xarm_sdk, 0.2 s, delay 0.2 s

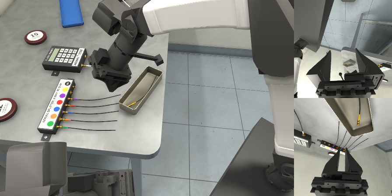R 533 -207 83, 34 46 -82, -87 48 -10, 16. L 272 23 119, -1 -54 -84, 74 56 -37, 75. Camera 201 35 559, 39 -46 -80, -76 -65 1
right.set_servo_cartesian([533.0, -207.4, 82.9, -173.1, 34.5, -114.7])
right.set_gripper_position(179)
left.set_servo_cartesian([272.2, 23.0, 119.5, -156.6, 23.1, 136.5])
left.set_gripper_position(850)

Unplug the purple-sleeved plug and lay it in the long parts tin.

right.set_servo_cartesian([582.3, -168.6, 75.2, -175.8, 33.2, -131.5])
